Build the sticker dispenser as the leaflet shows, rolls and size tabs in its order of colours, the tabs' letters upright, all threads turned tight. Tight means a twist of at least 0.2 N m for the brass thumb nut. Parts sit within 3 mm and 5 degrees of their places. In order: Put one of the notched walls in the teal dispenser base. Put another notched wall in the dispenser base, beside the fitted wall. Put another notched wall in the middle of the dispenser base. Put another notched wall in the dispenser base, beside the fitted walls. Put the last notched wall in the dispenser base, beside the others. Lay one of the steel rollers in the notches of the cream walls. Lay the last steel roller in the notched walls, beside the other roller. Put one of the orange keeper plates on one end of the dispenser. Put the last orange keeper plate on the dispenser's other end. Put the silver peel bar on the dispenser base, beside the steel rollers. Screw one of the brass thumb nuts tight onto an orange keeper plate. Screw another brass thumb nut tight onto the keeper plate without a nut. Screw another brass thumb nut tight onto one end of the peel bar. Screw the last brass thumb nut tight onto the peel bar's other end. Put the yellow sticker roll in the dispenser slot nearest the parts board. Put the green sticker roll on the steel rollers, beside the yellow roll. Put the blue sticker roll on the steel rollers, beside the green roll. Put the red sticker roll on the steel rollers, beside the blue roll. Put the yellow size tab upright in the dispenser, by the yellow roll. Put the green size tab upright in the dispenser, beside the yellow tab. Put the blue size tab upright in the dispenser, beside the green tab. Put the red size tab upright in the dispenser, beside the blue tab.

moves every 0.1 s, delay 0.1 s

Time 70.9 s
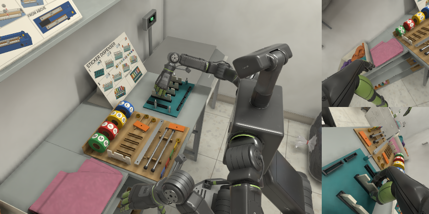C543 R502739537476596512473505404016t515531624i524562625m506562626r490542563l478541557e588709552 L488693345500600500595500469096t515512623i521394624m504394625r487393622l472396602e556691299

R498461490
R492472475l501499501
R487486460499501500500r500499501
R484496452499502499500
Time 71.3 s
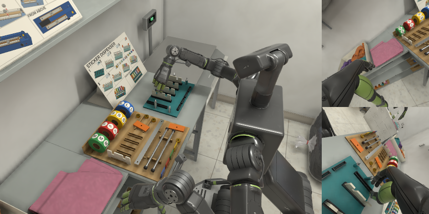C543 R499727526476596512472505404016t515531625i524562625m506562625r490541564l478540559e581707551 L488693345500600500595500469096t515512623i521394624m504394625r487393622l472396602e556691299

R483500451r500499501l501499501
R484502450499501500500r500499501
R485502451499502501500
R485502451499502500500
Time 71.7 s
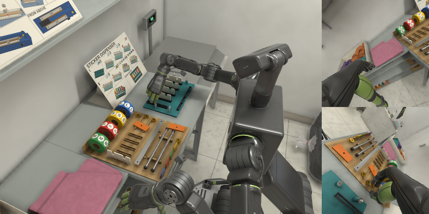C543 R491728504477597512469505405016t515531625i524562625m506562625r490540566l479539560e569710544 L488693345500600500595500469096t515512623i521394624m504394625r487393622l472396602e556691299

R484502451
R484502452499501500500
R484502452499502501500
R484501451499502501500
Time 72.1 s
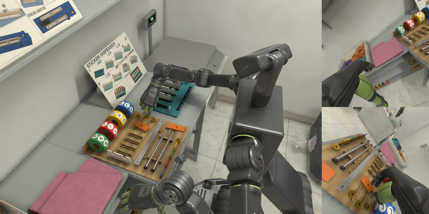C543 R483729482478597512467504406016t515531625i524562625m506562625r490540566l479539560e556713534 L488693345500600500595500469096t515512623i521394624m504394625r487393622l472396602e556691299

R485501451499502500500
R485501452
R484502452499501501500
R484502452499502501500
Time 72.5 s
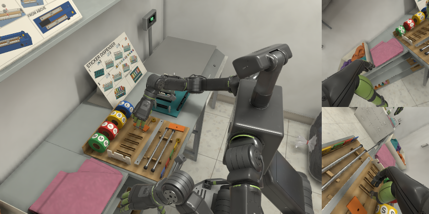C543 R476730460478597512465504407016t515531625i524562625m506562625r490540566l479539560e544713520 L488693345500600500595500469096t515512623i521394624m504394625r487393622l472396602e556691299

R485502451
R485501451499501500500
R485501452499502500500
R485502453
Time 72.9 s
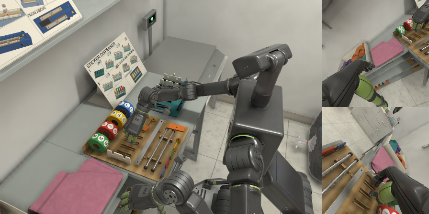C543 R468731438479597512462503408016t515531625i524562625m506562625r490540566l479539560e535711503 L488693345500600500595500469096t515512623i521394624m504394625r487393622l472396602e556691299

R486502456499501501500e484483470
R491507470e489483485
R496511487500501501500e495490496
R500508497e498494502
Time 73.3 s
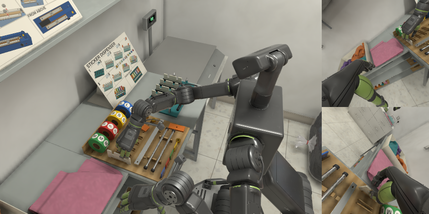C543 R463735424478597513461503408016t515531625i524562625m506562625r490540566l479539560e530705495 L488693344500600500595500469096t515512623i521394624m504394625r487393622l472396602e556691299

R501503501e499495503
R501500501499500500500
hold
hold
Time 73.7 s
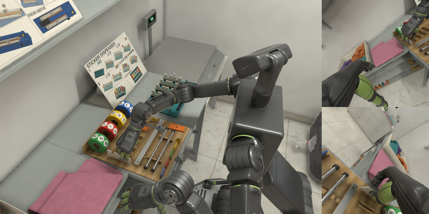C543 R463736424478597512460503408016t515531625i524562625m506562625r490540566l479539560e530704496 L488693345500600500595500469096t515512623i521394624m504394625r487393622l472396602e556691299

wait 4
R501498502
hold
hold
hold
R501506501e499498502
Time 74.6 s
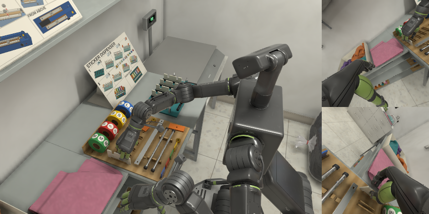C543 R463736424478597512460503408016t515531625i524562625m506562625r490540566l479539560e530704496 L488693345500600500595500469096t515512623i521394624m504394625r487393622l472396602e556691299

R501513501e500497505
R501513502e501500503
R501510501e501502500
R501506501
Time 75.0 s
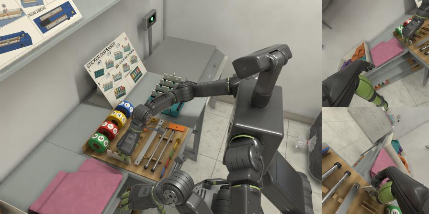C543 R463740425478597512460503408016t515531625i524562625m506562625r490540566l479539560e530703498 L488693345500600500595500469096t515512623i521394624m504394625r487393622l472396602e556691299

hold
hold
Rt500506500i500495500m500495500
hold
Rt500506500i500495500m500495500
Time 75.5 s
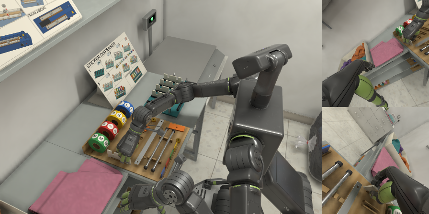C543 R463742425478597512460503408011t515534625i524560626m506560626r490540566l479539560e530704498 L488693345500600500595500469096t515512623i521394624m504394625r487393622l472396602e556691299

Rt500506500i500494500m500495500
Rt500505500i500495500m500495500
Rt500502500i500494500m500494500
Rt501505498i499497499m500498499
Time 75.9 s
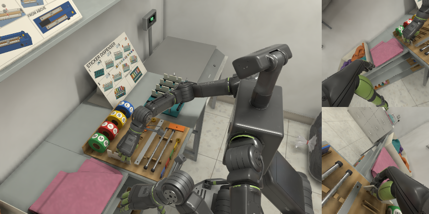C543 R463742425478597512460503408002t515538625i524555626m506555626r490540566l479539560e530704498 L488693345500600500595500469096t515512623i521394624m504394625r487393622l472396602e556691299

Rt501511496i499496498m500497497r500501498l500500498
R501498501t501512496r500500497
R501488500t501512496i499495498m500495498r500500497l501500497
R502476501t501510497r500500497
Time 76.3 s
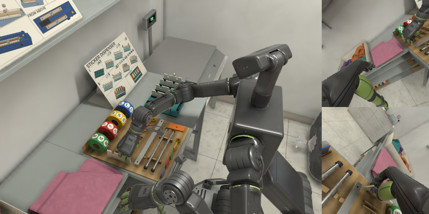C543 R463740425478597512460503408001t515539625i524555626m507555625r490540563l479539557e530703498 L488693345500600500595500469096t515512623i521394624m504394625r487393622l472396602e556691299

R504466506r500500497l501501497
R507462514
R514471528r500500497l500500498
R520484541l500500498
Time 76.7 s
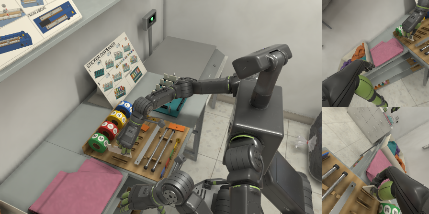C543 R466726431478597512460502408001t515539625i524554626m507555626r490540560l479540554e530697505 L488693344500600500595500469096t515512623i521394624m504394625r487393622l472396602e556691299

R522491547500500500500
R522492548r500501498l500501498
R522494548
R522494548
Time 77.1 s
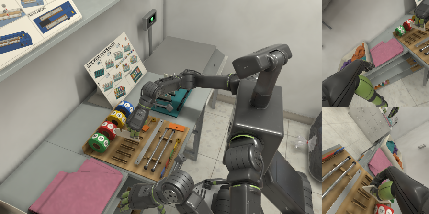C543 R475723449478597512460502408001t515539625i524554626m507555626r490541558l479540552e540699523 L488693345500600500595500469096t515512623i521394624m504394625r487393622l472396602e556691299

R523493548r500501499l500501499e528497537
R523494548e531497536
R522494548e532496533
R522494548e533498529
